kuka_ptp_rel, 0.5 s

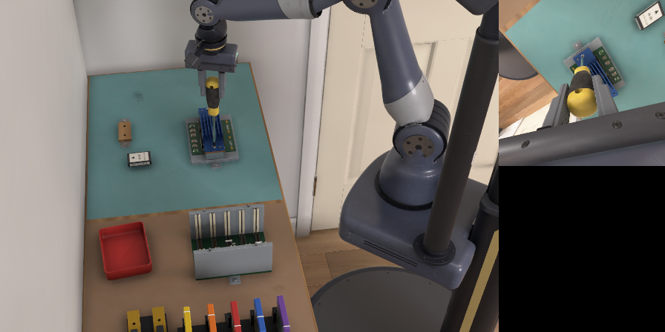R joints -16 30 73 0 76 82, 520 130 218, 1 1 -100, 92 39 1, 31. Torso joints 482. Base. Camera -256 1214 1245, 38 -61 -69, -85 -53 0

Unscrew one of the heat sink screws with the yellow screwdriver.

PTP_REL {A1 -0.03, A2 0.32, A3 0.42, A4 -0.20, A5 -0.41, A6 -11.40}
GRIP(0.0)
